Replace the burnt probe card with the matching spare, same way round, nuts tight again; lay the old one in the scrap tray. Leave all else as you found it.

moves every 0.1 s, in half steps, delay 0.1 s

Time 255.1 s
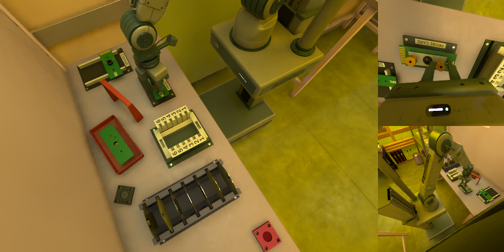C568 R469636343501600499576499435033e519512375

R500500500501386498500
R500500500501386498500
R500500500500384500500
R500500500500384500500
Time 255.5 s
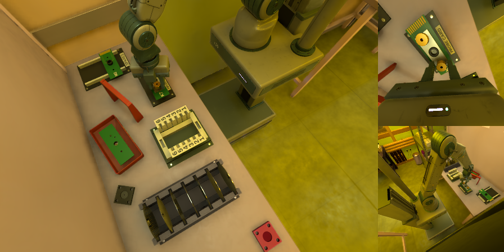C568 R469636343501600500599499512033e516512380

R499502502500386500500
R499502502500386500500
R500500500503386499500e486504517
R500500500503386499500
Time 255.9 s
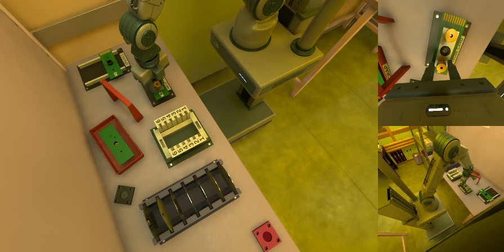C568 R468636343501600499557500582033e512513385

R501500498500386500500
R500500500500392500467
R499500502500428500500
R500500500500468500500
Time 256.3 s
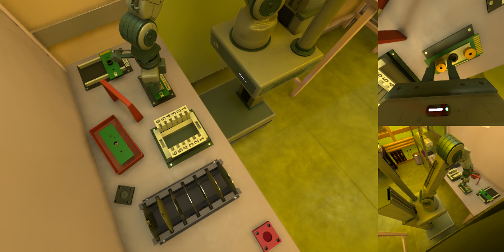C568 R469636343500600500480500598023e509514390

R499500502500494500500
R499500502500512500500
R499500502500552500500
R500500500500592500500
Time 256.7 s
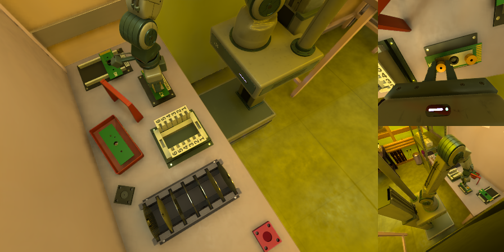C568 R469636343500600500469501595022e508514391

R500500500500612500500
R500500500497616501500
R500500500497614501500
R501500498499614502500
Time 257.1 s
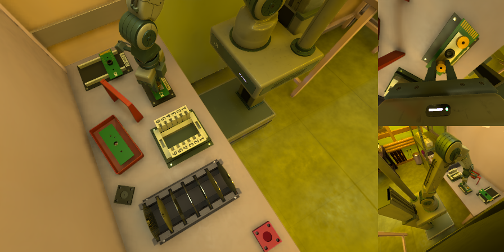C568 R469636343501600500541500591022e512513386

R499500497499614502500
R499498497499616502500
R499498497499616502500
R499498497497614501500
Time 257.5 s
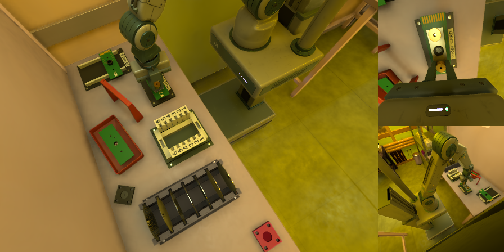C568 R469636343501600500595499531022e515512381

R497498496499614502500
R497498496499614502500e521500470
R497498496499614502500
R496498498499614502500
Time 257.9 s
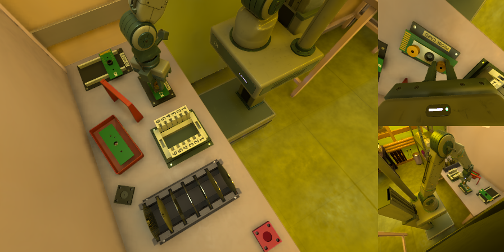C568 R469636343502600500587499451022e518512376

R496498498498616504500
R496498498499616502500
R496498498499616502500
R496498498501614503500
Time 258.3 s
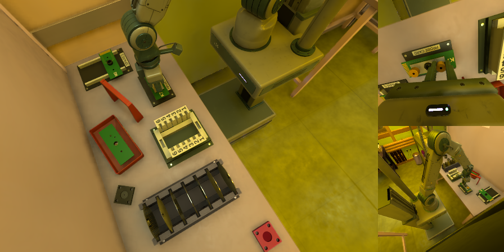C568 R469636343502600500522499403022e522512371

R496498498501614503500
R496498500499614502500
R497498501499616502500
R497498501502616501500
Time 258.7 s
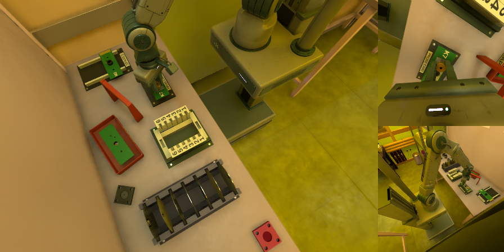C568 R469636343501600500443500418022e525513365

R497498501502614501500
R499498502501614503500e525512463
R499496502500616500500
R501496503500616500500
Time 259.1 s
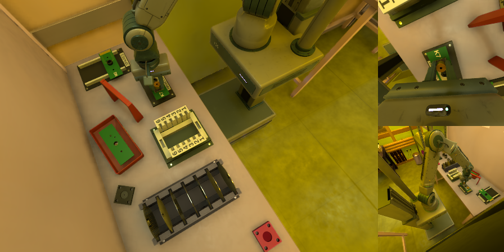C568 R469636342501600500401501487022e529515358

R501496503502614501500
R501496503502606501500
R502496501500568500500
R502496501500526500500
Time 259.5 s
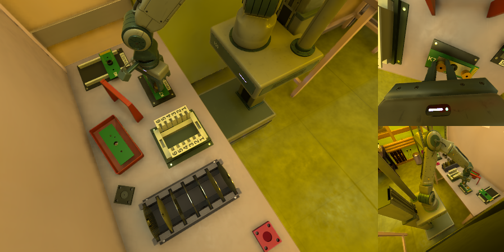C568 R468636343501600499422501563022e534518351

hold
hold
R502496501500454500511
R502496501500408500500
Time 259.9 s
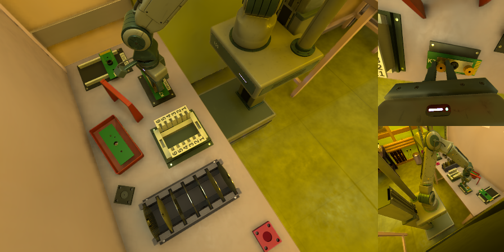C568 R468636343501600499430501572022e534519350

R501496503500386500500
R500500500500384500500
R500502500500384500500
R500500500500386500500
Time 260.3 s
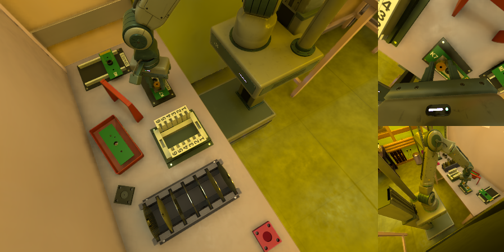C568 R468636343501600499400501507033e530516357

R499498502500386500500
R500500500500386500500
R500500500500386500500
R500500500500386500500
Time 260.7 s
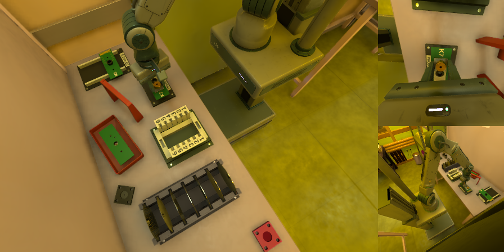C568 R468636343501600500428500431033e526514364

R500500500500384500500
R500500500500384500500
R499500502502386501500
R499500502502386501500
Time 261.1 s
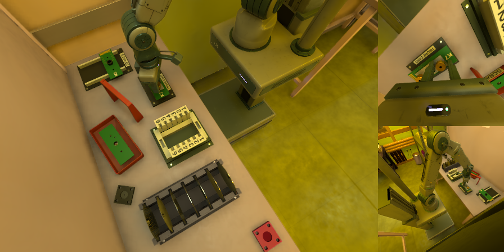C568 R469636343501600499503499400033e523512370

R500500500501386498500
R500500500501386498500
R500500500500386500500
R500500500500386500500
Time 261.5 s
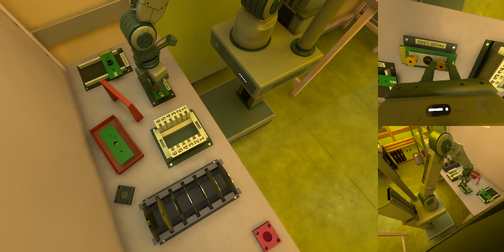C568 R468636343501600500576499435033e519512375

R499500502500386500500
R498500499500386500500e489500517
R500500500502384501500
R500500500502384501500
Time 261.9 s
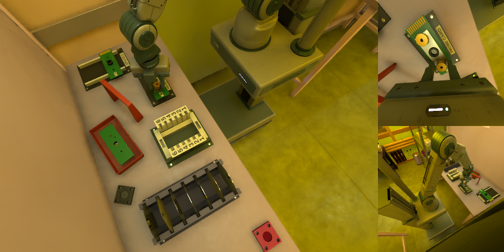C568 R468636343501600499599499512033e516512380

R499500502501386498500
R499500502501386498500
R500500500502386501500
R500500500502386501500
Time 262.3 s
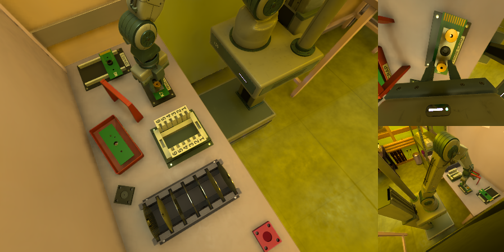C568 R468636343501600500557500582033e513512384

R500500500501386498500
R500502500501392498467
R500502500500428500500
R500500500500468500500
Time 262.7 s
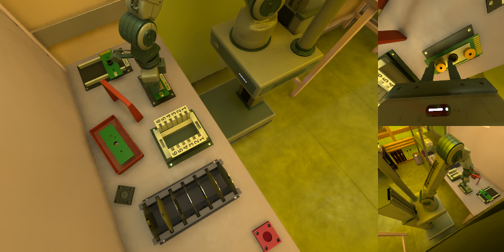C568 R468636343501600500480500598027e509514390

R500500500500494500500
R499500502500512500500
R500500500500552500500
R500500500500592500500
